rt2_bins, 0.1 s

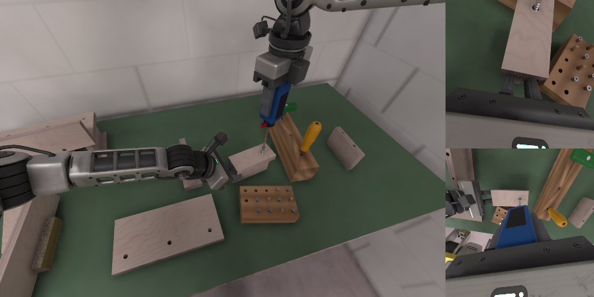R 472 -112 267, 0 -1 -100, 66 -75 1, 42. L 432 -34 47, 31 -63 -71, -89 -45 0, 17. Base. Head 0 50. Camera 114 1 537, 65 0 -76, 1 -100 0

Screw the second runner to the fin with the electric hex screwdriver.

0 128 128 128 128 128 128 181 128 128 128 128 128 128 255 128 128 128 128 128
